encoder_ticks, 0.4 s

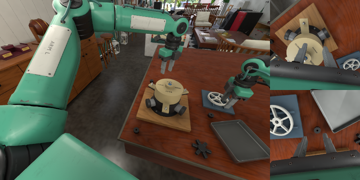R joints 98 37 -95 86 -84 89 -52, 663 -206 150, 1 1 -100, -98 -20 -1, 42. L joints 121 23 -117 82 120 -82 108, 652 117 256, 1 0 -100, 84 -54 1, 42. Torso joints 567. Base. Camera 131 38 557, 66 34 -67, 46 -89 0
3160,2468,962,3030,1093,3059,1452,42,3427,2307,722,2979,3411,1115,3276,42,567,0,0,2048

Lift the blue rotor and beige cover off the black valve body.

3159,2467,962,3029,1092,3058,1451,42,3463,2293,740,3067,3438,1128,3393,42,568,0,0,2048
